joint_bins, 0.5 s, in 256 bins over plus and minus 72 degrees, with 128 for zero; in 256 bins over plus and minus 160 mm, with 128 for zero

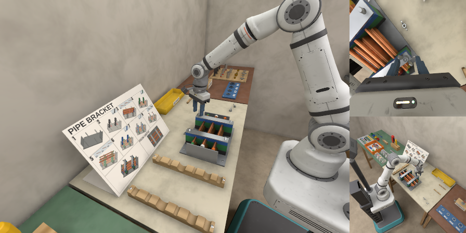R joints -3 25 106 0 49 -68, 568 27 112, 1 0 -100, 95 -32 1, 43. Torso joints 491. Base. Camera 185 661 558, 55 -63 -54, -77 -64 -4

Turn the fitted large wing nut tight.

127 128 129 128 128 122 64 128 128 128 128
